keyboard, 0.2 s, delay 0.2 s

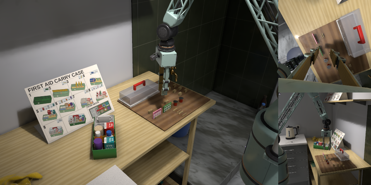R 135 692 1173, -2 100 0, -20 0 98, 53. Camera 847, 0 52 85, 100 0 0

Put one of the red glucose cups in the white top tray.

> d44 f8 w26 q1
